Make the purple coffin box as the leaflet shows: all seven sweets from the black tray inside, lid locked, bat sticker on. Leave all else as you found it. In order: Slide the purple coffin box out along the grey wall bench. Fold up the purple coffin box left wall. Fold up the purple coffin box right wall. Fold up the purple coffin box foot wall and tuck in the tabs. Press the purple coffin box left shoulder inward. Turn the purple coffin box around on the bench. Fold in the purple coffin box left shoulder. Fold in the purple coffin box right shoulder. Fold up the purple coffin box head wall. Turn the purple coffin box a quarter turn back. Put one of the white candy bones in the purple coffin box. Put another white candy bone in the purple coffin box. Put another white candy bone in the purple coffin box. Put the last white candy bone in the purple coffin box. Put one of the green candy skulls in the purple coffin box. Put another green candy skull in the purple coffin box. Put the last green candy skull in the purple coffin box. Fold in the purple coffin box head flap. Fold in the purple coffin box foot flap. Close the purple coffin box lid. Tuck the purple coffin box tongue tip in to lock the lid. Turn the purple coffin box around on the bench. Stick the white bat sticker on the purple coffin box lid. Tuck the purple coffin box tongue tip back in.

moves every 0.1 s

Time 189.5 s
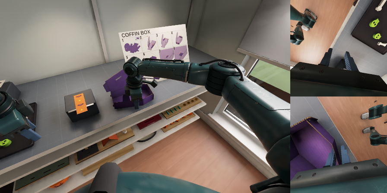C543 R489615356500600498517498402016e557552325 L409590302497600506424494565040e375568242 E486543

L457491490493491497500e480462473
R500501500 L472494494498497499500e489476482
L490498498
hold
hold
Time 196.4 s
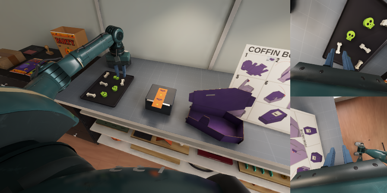C544 R632574289515598489469494405024e628531222 L466603394500600499400500504025e426560333 E531545

L499507504501496500500
hold
hold
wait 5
L499500499
hold
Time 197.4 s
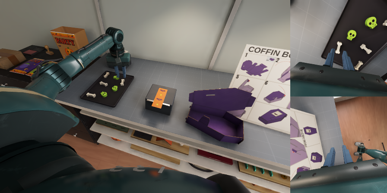C544 R632574289515598489469494405024e628531222 L466604395500600500400500503025e426561333 E531545

L500500500
hold
L500506500
L500517500
L500524500
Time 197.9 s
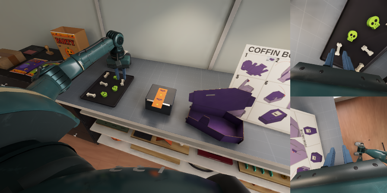C544 R632574289515598489469494405024e628531222 L466608395499600500400499503025e426562332 E531545

L501523500
L500515499
L500507499
hold
hold
L500500500500500499493
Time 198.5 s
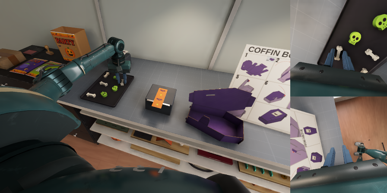C544 R632574289515598489469494405024e628531222 L466614395499600500400499503025e426565331 E531545

hold
L500500500500500500493
hold
L500500500500500500495
hold
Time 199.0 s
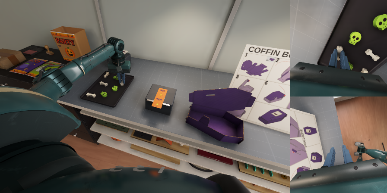C544 R632574289515598489469494405024e628531222 L466614395500600500400500503009e426565331 E531545

L500500500500500500497
hold
hold
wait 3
L507478491e495491501
L516457480e493486502
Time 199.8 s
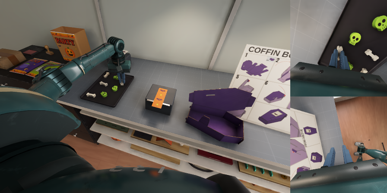C544 R632574289515598488469494405024e628531221 L467611393500600500400500503008e425563331 E531545

L525455468500503500500
L533467458499505500500
L536472454499506500500e501492503
L539474453499506500500e502482506
L541479454499506500500e508479509
